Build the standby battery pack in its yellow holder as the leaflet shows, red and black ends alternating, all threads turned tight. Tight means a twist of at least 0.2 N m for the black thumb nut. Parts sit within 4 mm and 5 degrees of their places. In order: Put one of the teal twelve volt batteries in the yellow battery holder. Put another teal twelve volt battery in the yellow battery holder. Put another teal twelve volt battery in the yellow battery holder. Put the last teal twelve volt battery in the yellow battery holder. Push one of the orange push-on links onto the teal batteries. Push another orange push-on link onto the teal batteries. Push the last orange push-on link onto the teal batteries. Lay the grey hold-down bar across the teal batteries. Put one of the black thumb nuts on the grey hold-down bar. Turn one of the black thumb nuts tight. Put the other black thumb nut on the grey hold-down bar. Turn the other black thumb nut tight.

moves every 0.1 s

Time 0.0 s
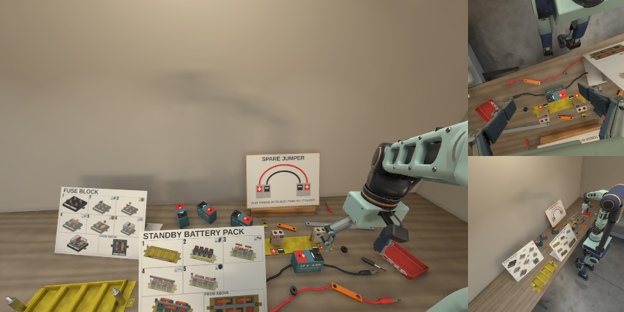C527 R581610318501600500400501500138e534510249

hold
R500497500
R500491500e500491500
R500483500e500482500
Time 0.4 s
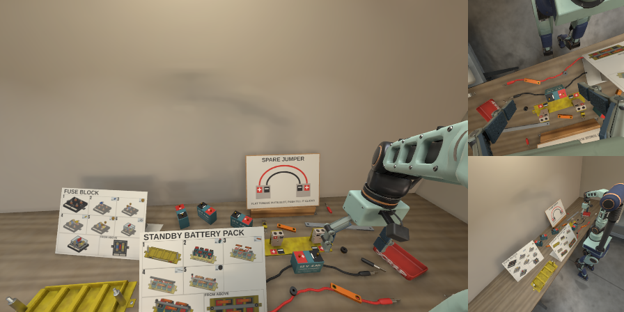C527 R581609318501600500400501500138e534512249

R500477500e500478500
R500473500e500479498
R500476500e500480499
R500481500e500480501
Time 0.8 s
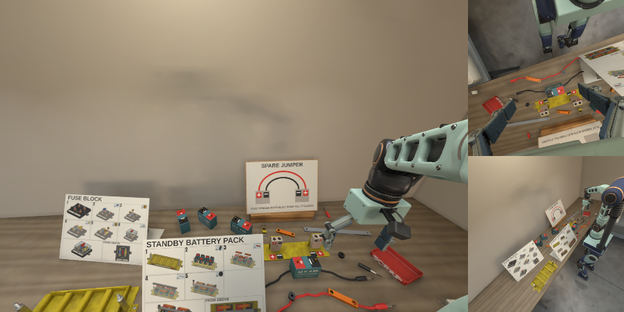C527 R581608318501600500400501500138e533511248

R500483500e500480501
R500484500e500479502
R500491500e501485502
R500498500e501494501
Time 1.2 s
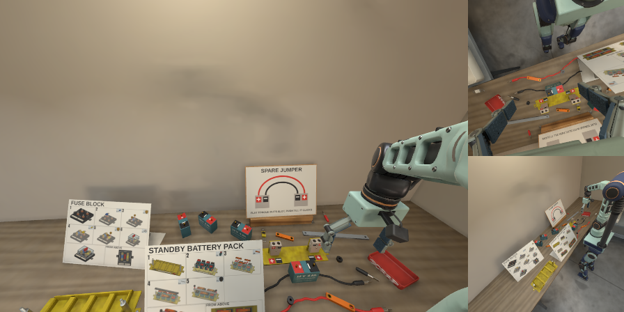C527 R581610318500600500400500500138e534511249

hold
hold
hold
R494506509500502500492
R488514520500504500500
